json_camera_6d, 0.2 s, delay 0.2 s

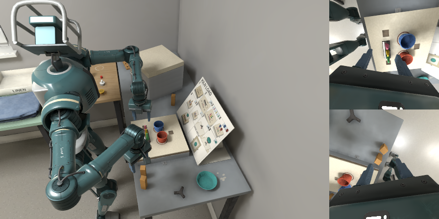R -111 244 992, 1 73 69, -69 50 -52, 64. L -121 47 1201, 1 71 71, 99 7 -9, 65. Base. Camera 1038, 0 -73 -69
{"right": {"position": [-0.111, 0.244, 0.992], "rotation": [0.726, 0.466, -0.506, -0.688, 0.503, -0.523], "gripper": 0.064}, "left": {"position": [-0.121, 0.047, 1.201], "rotation": [0.114, -0.704, 0.701, 0.993, 0.070, -0.091], "gripper": 0.065}, "base": [0.000, 0.000, 0.000]}

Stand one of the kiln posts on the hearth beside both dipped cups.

{"right": {"position": [-0.109, 0.246, 1.017], "rotation": [0.497, 0.597, -0.630, -0.868, 0.348, -0.355], "gripper": 0.057}, "left": {"position": [-0.068, 0.002, 1.282], "rotation": [0.130, -0.746, 0.653, 0.991, 0.085, -0.100], "gripper": 0.059}, "base": [0.000, 0.000, 0.000]}
